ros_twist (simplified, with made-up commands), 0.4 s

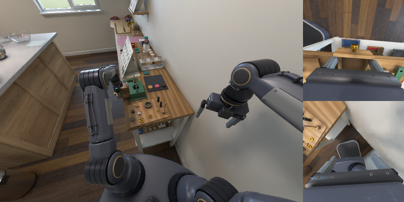R 321 -179 281, -1 0 -100, -17 -98 1, 110. L 572 435 38, -1 1 -100, 87 49 0, 88. Base. Camera 48 19 657, 63 16 -76, 24 -97 0

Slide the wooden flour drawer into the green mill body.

right_twist: {linear: {x: 0.000, y: 0.000, z: 0.000}, angular: {x: 0.00, y: 0.00, z: 0.00}}
right_gripper: {position: 0.110}
left_twist: {linear: {x: 0.012, y: -0.023, z: -0.001}, angular: {x: -0.02, y: 0.00, z: 0.02}}
left_gripper: {position: 0.081}
cmd_vel: {linear: {x: 0.000, y: 0.000}, angular: {z: 0.000}}
